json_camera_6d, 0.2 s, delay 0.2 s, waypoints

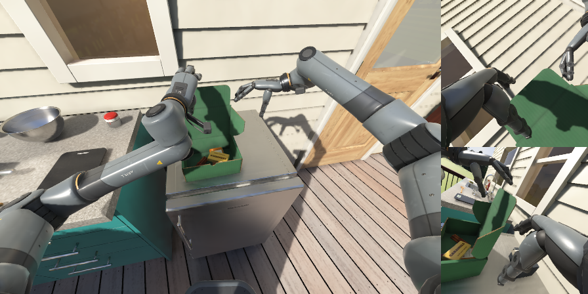R 115 -163 622, -44 66 61, -84 -55 -2, 96, tips 16 -13 122, 29 105 124, 6 107 125, -18 107 121. L -88 -175 509, -2 -13 99, -16 98 13, 96, tips 17 13 122, 29 -105 124, 6 -107 125, -18 -107 121. Base. Head -1 45. Camera 541, 0 -71 -70
{"right": {"position": [0.115, -0.163, 0.622], "rotation": [-0.322, 0.520, -0.791, -0.837, -0.547, -0.019], "gripper": 0.096, "thumb": [0.016, -0.013, 0.122], "index": [0.029, 0.105, 0.124], "middle": [0.006, 0.107, 0.125], "ring": [-0.018, 0.107, 0.121]}, "left": {"position": [-0.088, -0.175, 0.509], "rotation": [0.987, 0.153, 0.042, -0.157, 0.979, 0.130], "gripper": 0.096, "thumb": [0.017, 0.013, 0.122], "index": [0.029, -0.105, 0.124], "middle": [0.006, -0.107, 0.125], "ring": [-0.018, -0.107, 0.121]}, "base": [0.000, 0.000, 0.000], "head": [-0.020, 0.779]}

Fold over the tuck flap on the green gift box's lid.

{"right": {"position": [0.115, -0.163, 0.621], "rotation": [-0.318, 0.533, -0.784, -0.838, -0.545, -0.031], "gripper": 0.096, "thumb": [0.017, -0.013, 0.122], "index": [0.030, 0.107, 0.124], "middle": [0.006, 0.107, 0.125], "ring": [-0.018, 0.107, 0.121]}, "left": {"position": [-0.079, -0.172, 0.521], "rotation": [0.995, 0.002, 0.096, -0.020, 0.984, 0.176], "gripper": 0.096, "thumb": [0.017, 0.013, 0.122], "index": [0.029, -0.107, 0.124], "middle": [0.006, -0.107, 0.125], "ring": [-0.018, -0.107, 0.121]}, "base": [0.000, 0.000, 0.001], "head": [-0.011, 0.779]}
